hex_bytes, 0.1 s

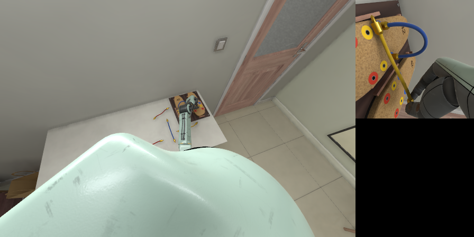R 163 813 593, 69 70 19, -26 -1 97, 1, tips 20 42 149, 21 70 151, 8 54 76, -14 51 68. Base. Head 43 60. Camera 1721, 0 87 50, 100 0 0

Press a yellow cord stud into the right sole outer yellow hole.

7807C373282194D835FFF80D8277E78077D07EF800800800800800800800800800800800
